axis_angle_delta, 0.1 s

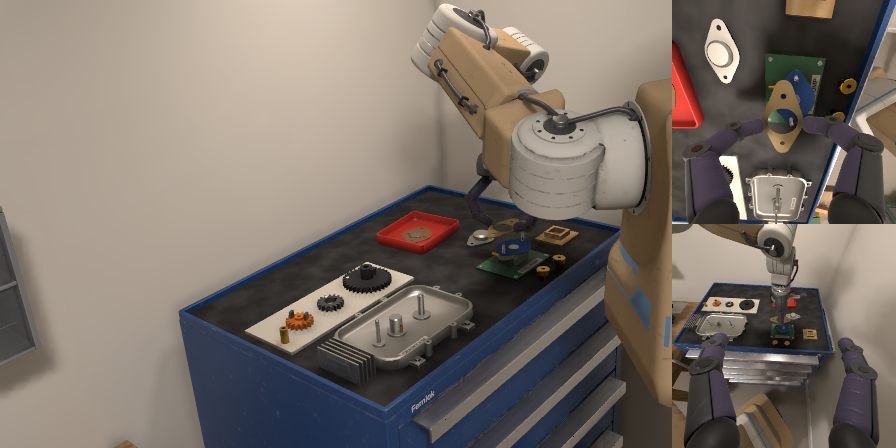R 314 56 324, 57 65 -50, 75 -66 0, 126, tips 0 -74 146, 0 74 147. L 479 265 66, 0 1 -100, -59 -81 -1, 39, tips 0 27 130, 0 -28 130. Base. Camera -777 462 634, 92 6 -39, 3 -99 -10

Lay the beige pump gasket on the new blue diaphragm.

right position: 0.0 0.0 0.0
left position: 0.1 -1.7 -1.0; rotation: -0.20 0.01 -0.98 2.6; gripper: 2.4; thumb: 0.0 -0.3 -0.1; index: 0.0 0.5 -0.1
base: 0.0 0.0 0.0
